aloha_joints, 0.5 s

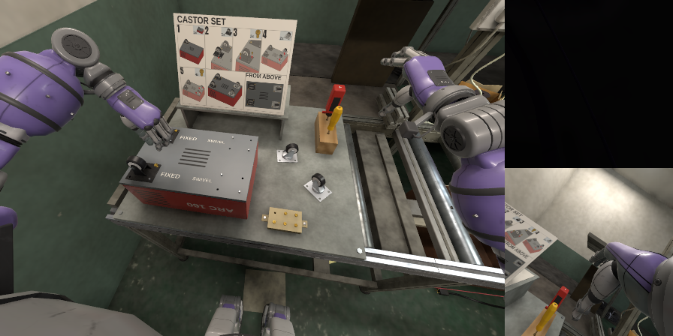R joints 27 43 -9 120 23 -43 26, 549 -239 373, 70 12 -71, 70 13 71, 96, tips 15 -12 123, 21 106 124, 4 106 125, -13 107 122. L joints 51 59 -30 87 103 -101 -84, 388 318 259, 0 1 -100, 26 97 1, 18, tips 15 -30 124, 21 -63 125, 4 -63 125, -12 -64 122. Torso joints 527. Base. Head 9 55. Camera 89 11 633, 57 9 -82, 15 -99 0
[0.889, 1.027, -0.532, 1.523, 1.796, -1.768, -1.466, 0.19, 0.015, -0.030, 0.124, 0.021, -0.063, 0.125, 0.004, -0.063, 0.125, -0.012, -0.064, 0.122, 0.471, 0.746, -0.158, 2.087, 0.397, -0.748, 0.446, 1.00, 0.015, -0.012, 0.123, 0.021, 0.106, 0.124, 0.004, 0.106, 0.125, -0.013, 0.107, 0.122, 0.527, 0.000, 0.000, 0.000, 0.153, 0.959]

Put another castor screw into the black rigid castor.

[0.754, 1.043, -0.543, 1.998, 1.670, -1.386, -0.808, 0.19, 0.015, -0.030, 0.125, 0.021, -0.062, 0.125, 0.004, -0.063, 0.125, -0.012, -0.063, 0.122, 0.471, 0.746, -0.159, 2.085, 0.397, -0.748, 0.446, 1.00, 0.015, -0.012, 0.123, 0.021, 0.106, 0.124, 0.004, 0.106, 0.125, -0.013, 0.107, 0.122, 0.528, 0.000, 0.000, 0.000, 0.153, 0.959]
